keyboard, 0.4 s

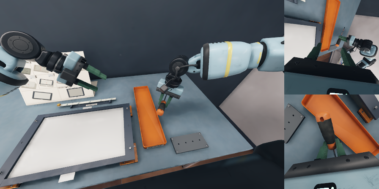R 112 385 322, -17 98 -12, -90 -11 43, 26. L -178 239 310, 71 69 13, 68 -72 13, 64. Base. Head -10 45. Camera 491, 0 70 71, 100 0 0

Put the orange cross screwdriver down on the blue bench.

R> d55 f47 s1 i8 q17 l7 x26
